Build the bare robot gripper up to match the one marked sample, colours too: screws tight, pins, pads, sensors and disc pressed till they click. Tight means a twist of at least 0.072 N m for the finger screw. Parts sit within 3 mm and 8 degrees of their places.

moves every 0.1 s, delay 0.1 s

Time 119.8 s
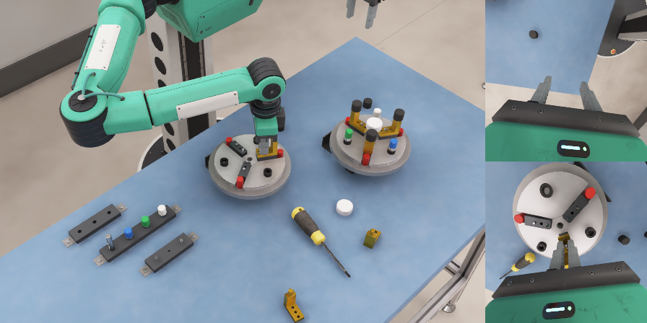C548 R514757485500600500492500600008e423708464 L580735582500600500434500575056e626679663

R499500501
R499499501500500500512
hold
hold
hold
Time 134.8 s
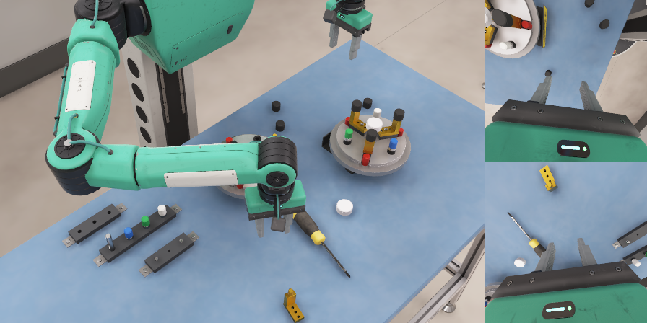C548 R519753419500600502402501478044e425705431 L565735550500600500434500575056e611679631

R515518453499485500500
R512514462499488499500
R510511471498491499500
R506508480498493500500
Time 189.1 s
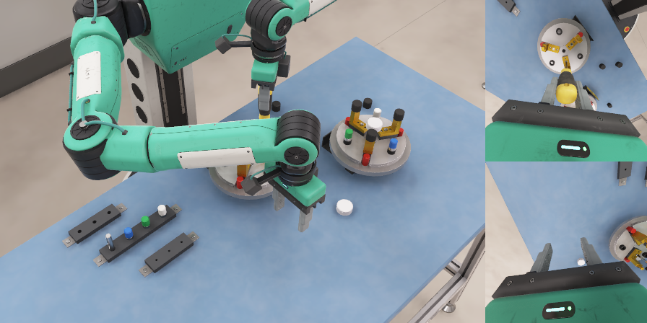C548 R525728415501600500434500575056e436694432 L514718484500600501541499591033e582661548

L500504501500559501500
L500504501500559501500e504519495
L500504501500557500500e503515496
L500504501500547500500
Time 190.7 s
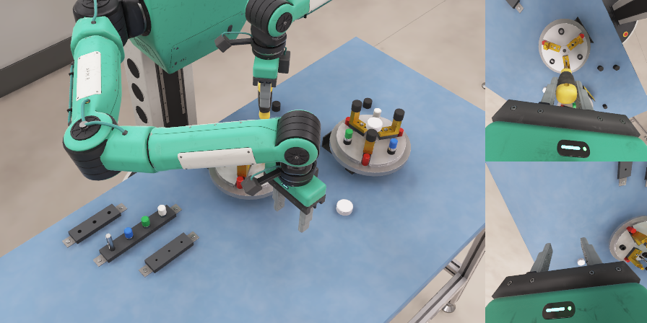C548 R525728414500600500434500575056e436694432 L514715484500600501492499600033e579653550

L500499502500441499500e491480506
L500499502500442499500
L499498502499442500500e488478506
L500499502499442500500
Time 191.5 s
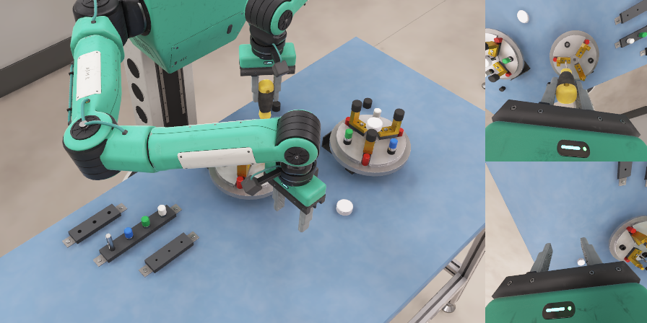C548 R525729414500600500434500575056e436694432 L514716484500600500402500482033e569636555

L500500502500442499500e476479504
L500500502500442499500
L500499501500444500500
L500499501500454500500
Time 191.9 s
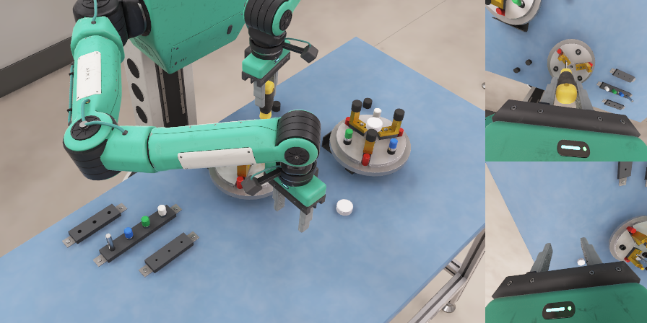C548 R525729414500600500434500575056e436694432 L514716484500600500451501413033e559626558

L501499501500466500500e481489501
L500499502500482500500
L500498502500494500500
hold
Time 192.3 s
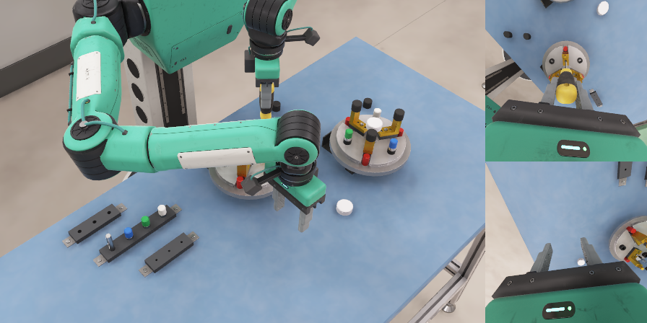C548 R525728414501600500434500575056e436694432 L514716484500600501502501400033e551621560

hold
L501505502500502500500
L501510502500506500500
L500508502500516500500
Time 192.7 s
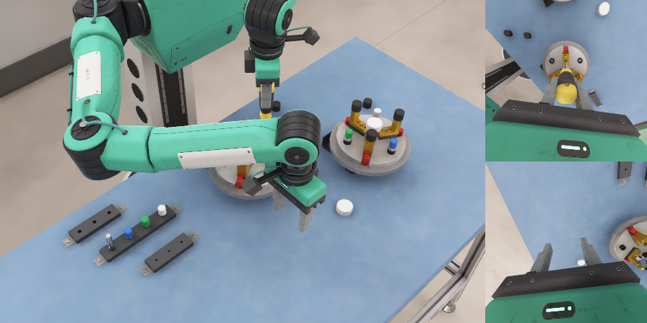C548 R525728415501600500434500575056e436694432 L514718484500600501500501400033e552622559

L500504502500527500500
L500504502500541500500
L501504501500552501500
L501504501500557501500
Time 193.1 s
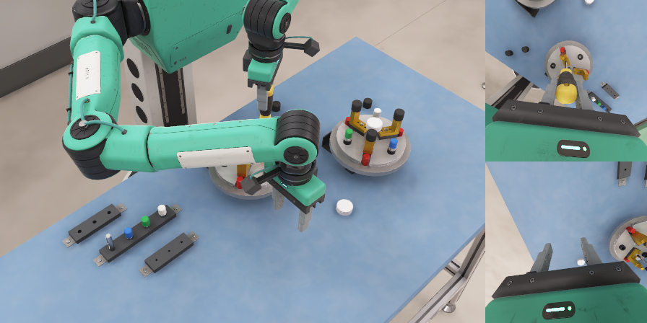C548 R525728415501600500434500575056e436694432 L514718484501600501463501407033e557626558

L500504502500559501500e526526491
L500504502500559501500e523525492
L500504502500559501500e522527492
L500504502500559501500e521528492
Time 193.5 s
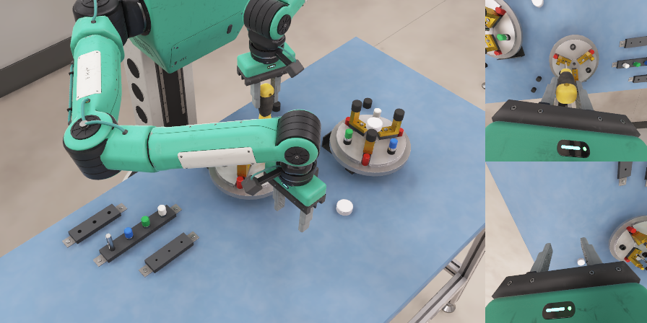C548 R525728415501600500434500575056e436694432 L514718484501600501402501479032e570638554

L500504502500559501500e519528492
L501504502500559501500e517528492
L501504501500559501500e516527493
L501504501500558501500e514526493
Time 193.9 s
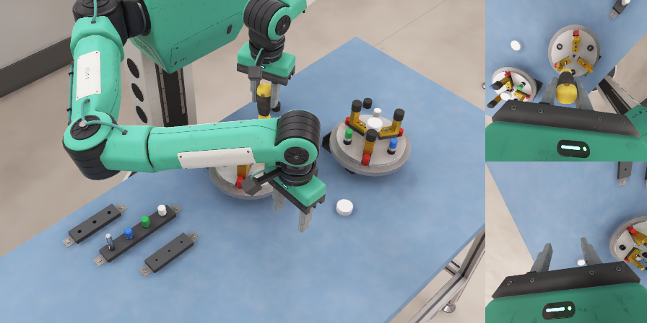C548 R525729415501600500434500575056e436694432 L514718484500600501415500553032e575645552

L500504501499558500500e512525493
L500504502499559500500e511525494
L501504501500559501500e510524494
L501504501500559501500e509523494
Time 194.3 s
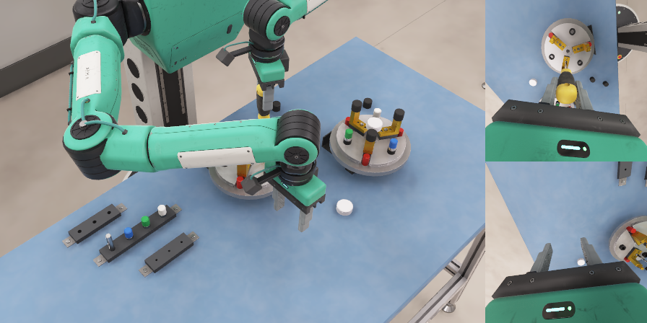C548 R525728415501600500434500575056e436694432 L514718484500600501487499599032e579654549

L501504501499559501500e508523494
L500504501499558501500e506521495
L500504501499558501500
L500504501499559500500
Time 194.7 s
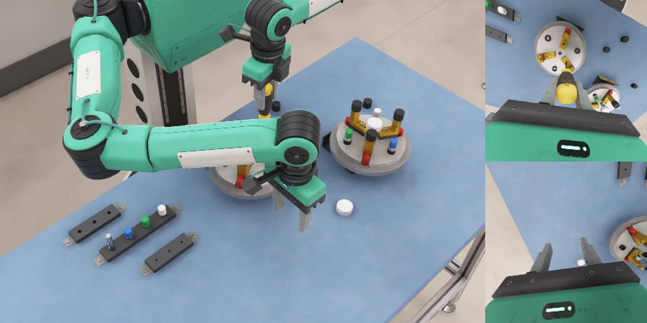C548 R525729415500600500434500575056e436694432 L514718484500600501575499566032e582664547

L500504500500557501500
L500504500500547501500
L500503501499533501500
L500497501499506500500e501499501
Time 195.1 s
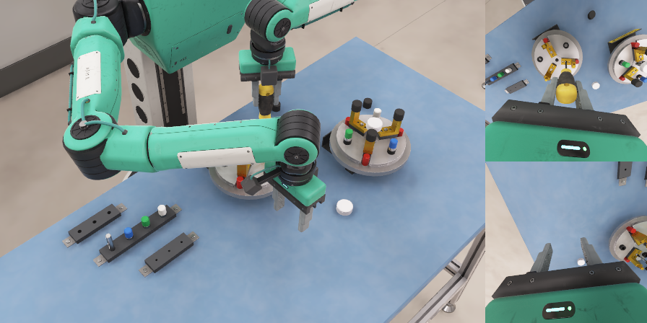C548 R525728415501600500434500575056e436694432 L514718484500600502600500502032e583669545

L500491501499481500500
L500491502499461500500
L500495503500448500500e498485505
L500498502500442500500e496483505
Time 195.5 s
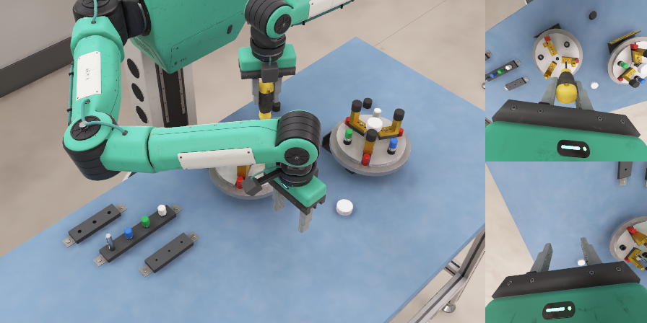C548 R525729414500600500434500575056e435694432 L514716484500600501595500532033e582664547

L500498502500441500500
L500499502500442500500
L500499502500442500500e495482505
L499499501499442500500
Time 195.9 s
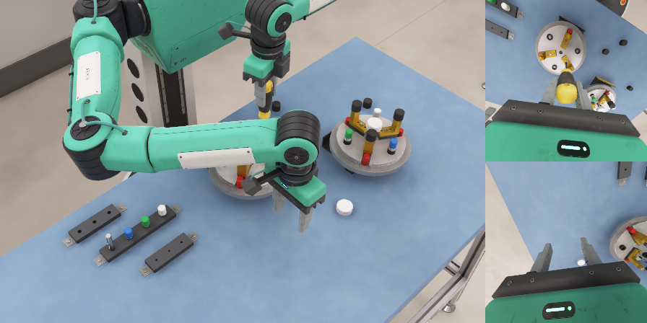C548 R525728414501600500434500575056e436694432 L514716484500600501535499594033e580657549

L499498502499441500500
L500499502500441500500e491482505
L501499501500442500500
L500498501500442500500
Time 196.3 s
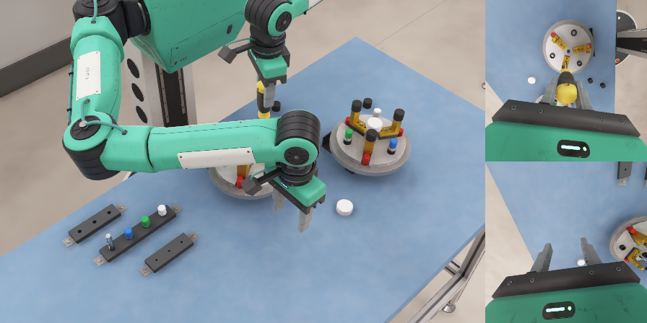C548 R525729414500600500434500575056e436694432 L514716484500600501450499586033e577648552

L500498502500441500500e487478505
L500499502500441500500
L500499502500442500500
L500499502500442499500e481479505
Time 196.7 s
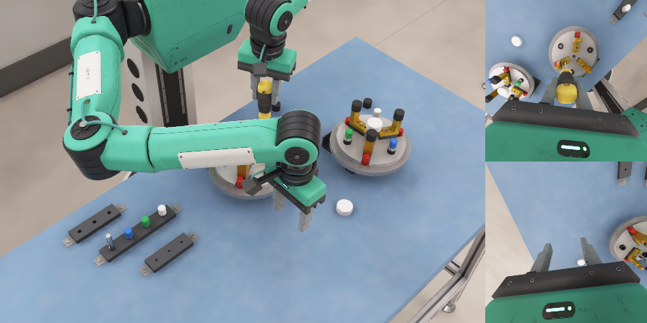C548 R525728415501600500434500575056e436694432 L514716484500600500401499515033e571638555

L500499502500442499500
L500499502500442500500
L500500502500442500500e476478505
L501500502500442500500
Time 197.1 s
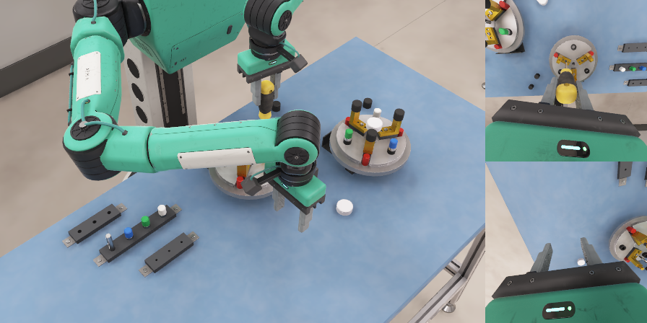C548 R525728414501600500434500575056e436694432 L514716484500600501419500442033e564631557

L500499501500444500500
L500499501500454500500
L501499502500467499500
L501499502500482499500
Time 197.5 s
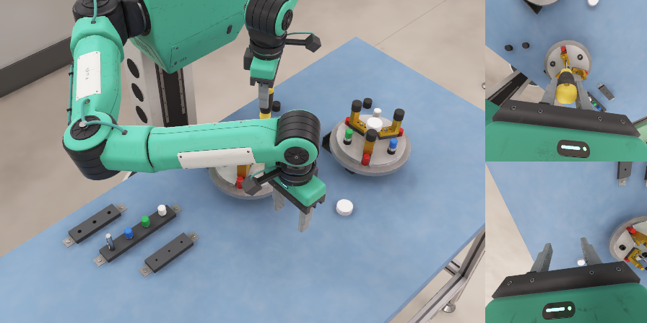C548 R525729414501600500434500575056e436694432 L514716484500600501492501400033e551621560

L500499502500494500500
hold
hold
L500504501500502500500
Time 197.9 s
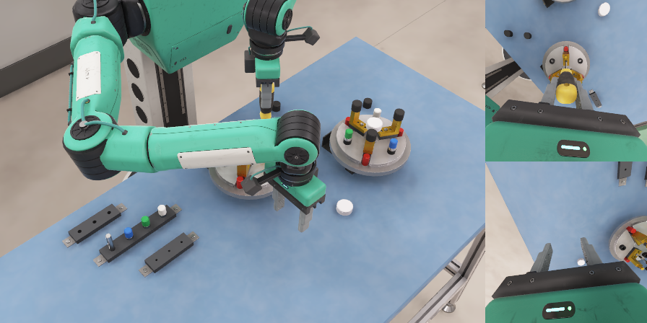C548 R525729414500600500434500575056e436694432 L514716484500600501502501400032e550620560

L500509501500506500500
L500507501500515500500
L501503502500526500500
L501503501500541501500
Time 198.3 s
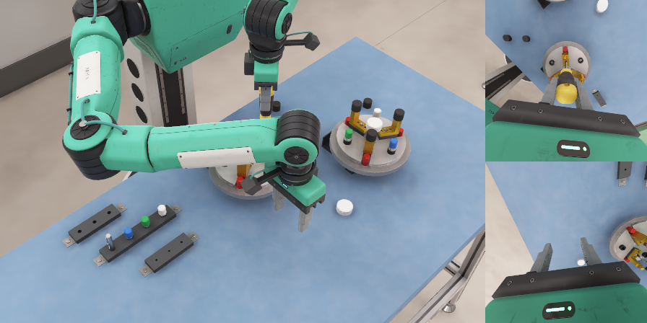C548 R525728415501600500434500575056e436694432 L514718484501600501491501400032e552622559

L501503501500553501500e527522492
L501503501499558501500
L500503501499559501500
L500503501499559500500
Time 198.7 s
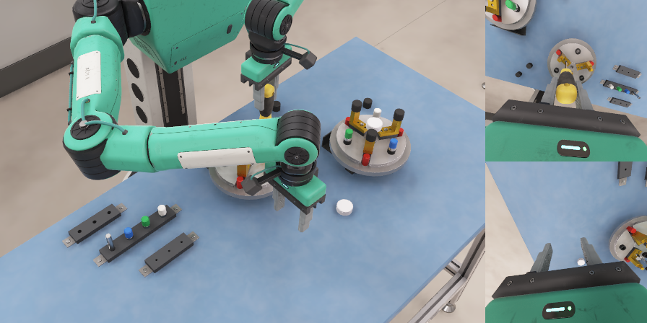C548 R525729415501600500434500575056e436694432 L514718484500600501427501431032e562630556

L500503501499558501500e521526492
L500503501500558501500
L499504501499559501500
L500504502499559501500
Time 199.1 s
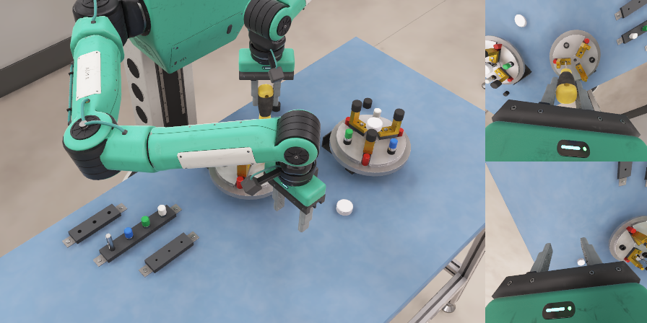C548 R525729415501600500434500575056e436694432 L514718484501600501403501523032e572642553

L500504501499559501500e515525493
L500504501500558501500e513524494
L500504501500559501500e512525493
L500504501500559501500e512525494
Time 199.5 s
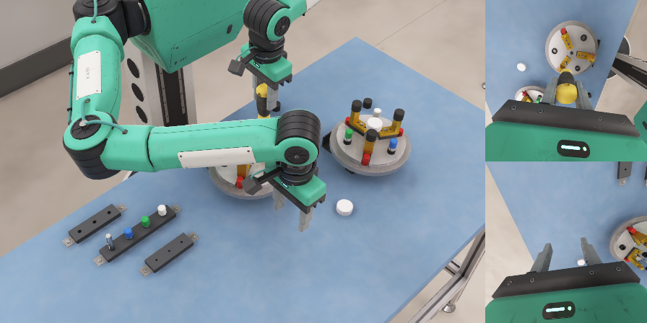C548 R525729415501600500434500575056e436694432 L514718484501600501456499590032e577651550

L500504502499558501500e511524494
L501504502499558502500e511525495
L501504501500559502500e509524495
L500504501500559501500e507522495
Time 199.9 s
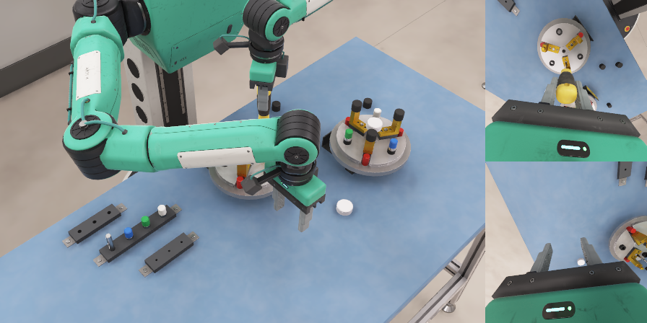C548 R525728415501600500434500575056e436694432 L514718484500600501530499595032e580658548

L500504501499559501500e506521495
L500504501499558501500
L500504501500557501500
L500504501500547501500
